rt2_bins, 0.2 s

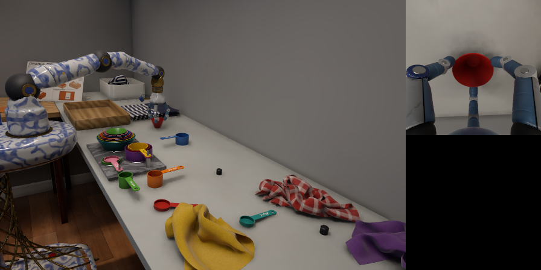R 676 191 55, -1 0 -100, 55 83 0, 70, tips 0 -44 147, 37 21 147, -36 21 147. Base. Camera 65 -1258 503, 50 80 -33, 85 -52 4

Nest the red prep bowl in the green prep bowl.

0 128 128 128 128 128 128 156 128 128 128 128 128 128 127 128 128 128 128 128
